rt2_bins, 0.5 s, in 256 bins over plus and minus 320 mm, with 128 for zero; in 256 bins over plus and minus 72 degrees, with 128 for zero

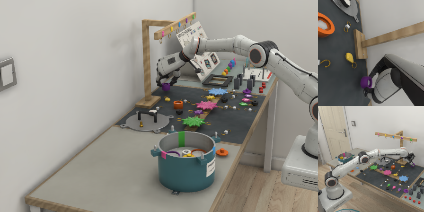R 907 -339 53, 36 -43 -83, 77 64 0, 21, tips 20 35 176, 21 93 178, 9 62 93, -14 57 83, -30 58 75. Base. Camera -49 1576 790, 43 -82 -37, -89 -45 -3

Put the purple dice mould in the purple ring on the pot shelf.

0 111 157 145 128 127 139 241 128 128 128 128 128 128 128 129 126 128 129 127 128 128 127 128 128 128
